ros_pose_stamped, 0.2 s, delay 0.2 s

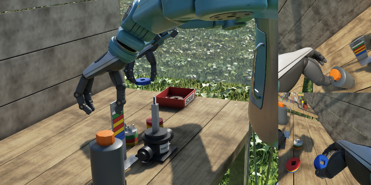R 488 -260 155, -7 22 -97, 92 39 2, 51, tips 15 13 124, 21 79 126, 4 80 125. L 493 232 224, 0 0 -100, -99 14 0, 52, tips 15 -13 124, 21 -80 126, 4 -80 125. Base. Camera 264 1024 509, 17 -94 -30, -98 -17 -5
right_pose: {position: {x: 0.4878, y: -0.2605, z: 0.1555}, orientation: {x: -0.547, y: -0.829, z: -0.073, w: 0.091}}
right_gripper: {position: 0.0512}
right_thumb: {thumb_x: 0.0150, thumb_y: 0.0132, thumb_z: 0.1240}
right_index: {index_x: 0.0212, index_y: 0.0790, index_z: 0.1257}
right_middle: {middle_x: 0.0043, middle_y: 0.0798, middle_z: 0.1251}
left_pose: {position: {x: 0.4929, y: 0.2318, z: 0.2240}, orientation: {x: -0.657, y: 0.754, z: 0.002, w: 0.001}}
left_gripper: {position: 0.0523}
left_thumb: {thumb_x: 0.0152, thumb_y: -0.0130, thumb_z: 0.1240}
left_index: {index_x: 0.0211, index_y: -0.0804, index_z: 0.1256}
left_middle: {middle_x: 0.0043, middle_y: -0.0802, middle_z: 0.1249}
base: {forward: 0.0000, left: 0.0000, turn_left: 0.000}

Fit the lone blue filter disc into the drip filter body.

right_pose: {position: {x: 0.4607, y: -0.1682, z: 0.1851}, orientation: {x: -0.450, y: -0.885, z: -0.065, w: 0.098}}
right_gripper: {position: 0.0361}
right_thumb: {thumb_x: 0.0152, thumb_y: 0.0172, thumb_z: 0.1236}
right_index: {index_x: 0.0208, index_y: 0.0753, index_z: 0.1254}
right_middle: {middle_x: 0.0045, middle_y: 0.0782, middle_z: 0.1255}
left_pose: {position: {x: 0.4931, y: 0.2319, z: 0.2238}, orientation: {x: -0.657, y: 0.754, z: 0.001, w: 0.001}}
left_gripper: {position: 0.0520}
left_thumb: {thumb_x: 0.0153, thumb_y: -0.0128, thumb_z: 0.1243}
left_index: {index_x: 0.0212, index_y: -0.0803, index_z: 0.1256}
left_middle: {middle_x: 0.0044, middle_y: -0.0802, middle_z: 0.1253}
base: {forward: 0.0000, left: 0.0001, turn_left: 0.000}
